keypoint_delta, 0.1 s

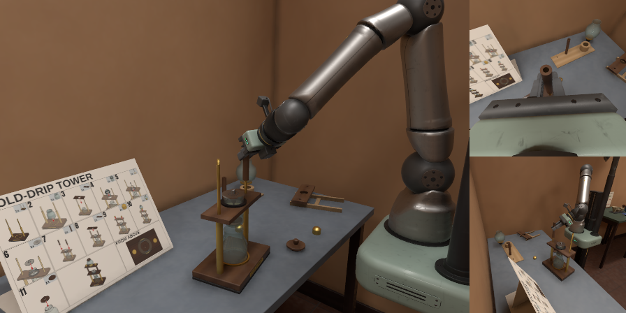R 29 247 910, -45 59 68, 83 0 55, 16. Base. Camera 550, 0 27 96, 100 0 0

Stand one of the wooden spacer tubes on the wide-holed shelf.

R500529500507500505493500495 B500500500
